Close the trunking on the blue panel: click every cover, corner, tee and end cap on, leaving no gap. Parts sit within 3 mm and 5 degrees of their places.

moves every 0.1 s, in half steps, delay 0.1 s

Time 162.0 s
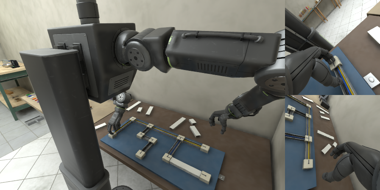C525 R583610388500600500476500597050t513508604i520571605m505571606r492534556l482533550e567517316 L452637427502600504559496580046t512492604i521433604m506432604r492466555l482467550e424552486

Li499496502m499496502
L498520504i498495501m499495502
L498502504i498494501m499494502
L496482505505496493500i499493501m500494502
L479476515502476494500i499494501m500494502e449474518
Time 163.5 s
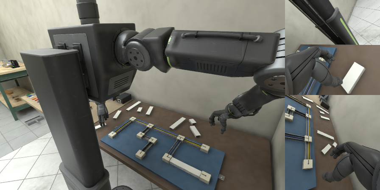C525 R583610388500600500476500597050t513508604i520571605m505571606r492534556l482533550e567517316 L426634445502600500459500591050t512492604i520429606m505429606r492466555l482467550e373534479

L469528522499454502500
L485520509499472502500
hold
hold
L498500499
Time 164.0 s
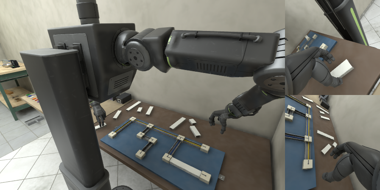C525 R583610388500600500476500597050t513508604i520571605m505571606r492534556l482533550e567517316 L422638448500600499441501581050t512492604i520429606m505429606r492466555l482467550e370534477

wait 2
L497516497t500498500m500503500
L497530497502502501500t500495500i500503500m500505500
L497536497m500505500
L499528497t500496500m500505500
Lt500496500i500504500m500506500
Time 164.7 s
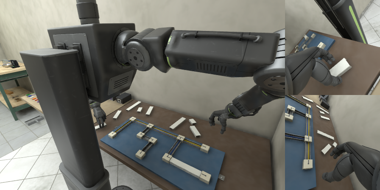C525 R583610388500600500476500597050t513508604i520571605m505571606r492534556l482533550e567517316 L422642448500600500441500581043t512488605i520431606m505433606r492466555l482467550e371536477

L498506499t500496500i500505500m500506500
Lt500496500i500505500m500506500
Lt500496500i500507500m500506500
Lt500496500i500507500m500506500
Lt500496500i500507500m500506500
